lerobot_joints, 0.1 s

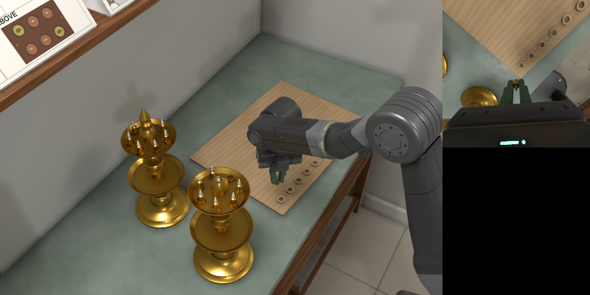R joints 24 39 77 0 63 38, 523 -278 929, 0 -1 -100, -88 -47 0, 12. Torso joints 411. Base. Camera 346 550 1912, 26 -65 -72, -94 -34 -4
{"j1.pos": 23.9, "j2.pos": 39.1, "j3.pos": 77.2, "j4.pos": -0.3, "j5.pos": 63.4, "j6.pos": 38.3, "grip.pos": 11, "t1.pos": 411.3, "forward.pos": 0.0, "left.pos": 0.0, "turn_left.pos": 0.0}

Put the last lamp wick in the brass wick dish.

{"j1.pos": 21.4, "j2.pos": 35.7, "j3.pos": 74.3, "j4.pos": -0.2, "j5.pos": 69.8, "j6.pos": 42.8, "grip.pos": 0, "t1.pos": 411.2, "forward.pos": 0.0, "left.pos": 0.0, "turn_left.pos": 0.0}
